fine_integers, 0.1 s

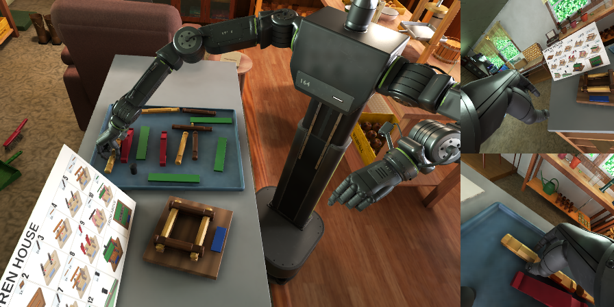R 618 -490 25, 3 20 -98, 67 -73 -13, 15, tips 12 20 105, 13 59 105, 5 37 62, -8 34 55, -18 33 50. L 509 220 375, 19 -21 -96, -91 32 -25, 18, tips 13 -18 104, 13 -61 105, 5 -37 62, -8 -34 56, -18 -33 50. Base. Camera 960 242 861, -57 -39 -72, -64 76 11
61790,-48990,2533,-27630,-10622,-1550,1531,1226,1963,10472,1275,5855,10536,515,3652,6199,-849,3378,5536,-1831,3317,4960,50948,22007,37481,-17617,25215,-4454,1806,1263,-1801,10444,1282,-6072,10525,544,-3662,6213,-817,-3405,5580,-1783,-3266,5000,0,0,0

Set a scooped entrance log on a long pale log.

61851,-48889,2222,-28649,-11212,-2482,1521,1216,1962,10472,1260,5814,10532,511,3670,6216,-850,3378,5540,-1815,3318,4970,50943,21994,37481,-17622,25218,-4436,1779,1285,-1852,10434,1210,-6083,10536,529,-3658,6170,-820,-3408,5592,-1807,-3266,5037,2,-10,1
